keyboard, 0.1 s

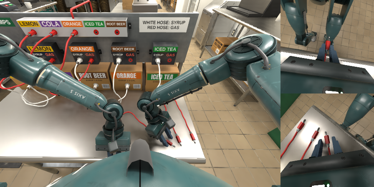R 119 496 202, 46 82 -34, -61 1 -79, 30. L -91 473 103, -1 83 -56, -100 0 2, 14. Base. Head 0 46. Camera 520, 0 72 70, 100 0 0

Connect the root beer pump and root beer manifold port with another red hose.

R> f3 L> x14
